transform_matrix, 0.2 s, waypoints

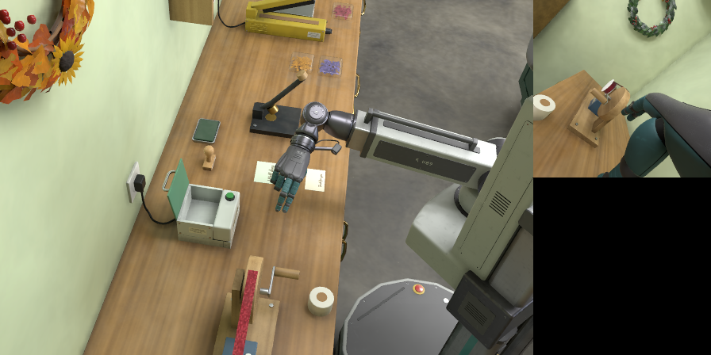R 320 490 210, -15 45 -88, -56 70 45, 93, tips 15 -7 122, 24 101 120, 6 102 123, -9 31 79, -18 33 70. Camera -399 1156 1356, 52 -43 -74, -59 -81 5
matrix: -0.817 -0.557 -0.149 0.320 -0.557 0.696 0.454 0.490 -0.149 0.454 -0.878 0.210; gripper: 0.093; thumb: 0.015 -0.007 0.122; index: 0.024 0.101 0.120; middle: 0.006 0.102 0.123; ring: -0.009 0.031 0.079; little: -0.018 0.033 0.070

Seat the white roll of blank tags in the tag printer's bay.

matrix: -0.714 -0.677 -0.175 0.295 -0.674 0.599 0.433 0.484 -0.189 0.427 -0.884 0.192; gripper: 0.091; thumb: 0.015 -0.006 0.122; index: 0.024 0.100 0.120; ring: -0.009 0.031 0.078
